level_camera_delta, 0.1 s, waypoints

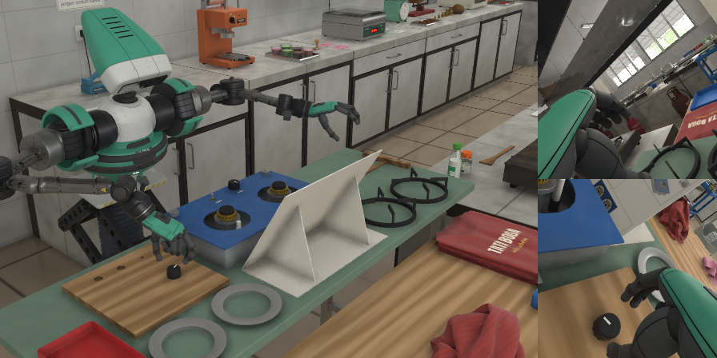R -248 798 1346, 0 100 0, 100 0 -10, 53, tips 15 13 124, 23 81 126, 6 81 125, -10 41 65, -22 39 59. L 251 646 1902, 68 71 -18, -69 71 16, 73, tips 15 -3 125, 21 -91 126, 4 -91 125, -12 -91 122, -27 -91 108. Base. Camera 872, 0 40 92, 100 0 0

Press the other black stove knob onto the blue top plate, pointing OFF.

R499509500500485500499t500500500i500500500m500500500r500500500l500500500 L500500500501501500499t500500500i500500500m499499500r500500500l500498499 B500500500
